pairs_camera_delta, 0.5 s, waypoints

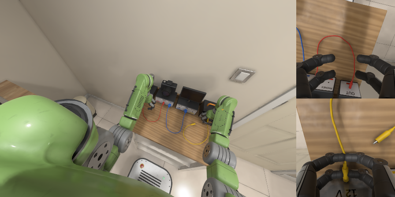R 455 183 767, 0 62 79, -90 -35 28, 0, tips 19 -5 129, 18 5 129, -18 10 128, -18 -11 128. L -19 61 734, 0 61 79, -97 -20 15, 40, tips 19 28 131, 18 -28 131, -18 -28 131, -18 28 131. Base. Camera 747, 0 -61 -79

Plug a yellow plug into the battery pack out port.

R: position x=+6 y=-11 z=+7 thumb thumb_x=-1 thumb_y=+23 thumb_z=-21 index index_x=+0 index_y=-34 index_z=-35 middle middle_x=+0 middle_y=-34 middle_z=-32 ring ring_x=+0 ring_y=+34 ring_z=-32 | L: position x=+0 y=+0 z=+0 rotation rx=-0.1 ry=+0.0 rz=+0.0 grip=+1 thumb thumb_x=+0 thumb_y=+0 thumb_z=+0 index index_x=+0 index_y=+0 index_z=+0 middle middle_x=+0 middle_y=+0 middle_z=+0 ring ring_x=+0 ring_y=+0 ring_z=+0 | base forward=+0 left=+0 turn_left=+0.0
